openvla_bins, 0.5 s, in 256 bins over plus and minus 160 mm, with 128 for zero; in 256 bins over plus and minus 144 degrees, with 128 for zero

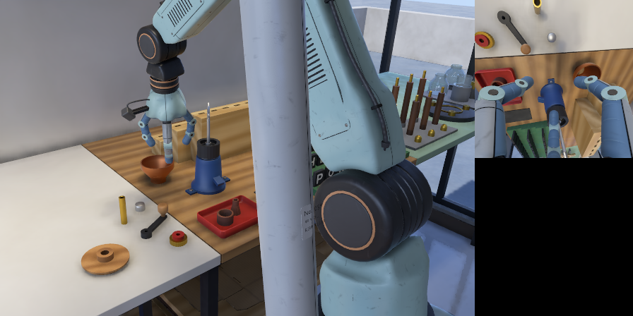R -159 -28 1003, -4 80 59, -14 -59 79, 74, tips 0 -45 147, 39 22 147, -40 23 146. Base. Camera 552, 3 -91 -42

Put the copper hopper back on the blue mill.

66 178 86 122 99 110 133 128 128 128 128 128 128 128 128 128 128 128 128
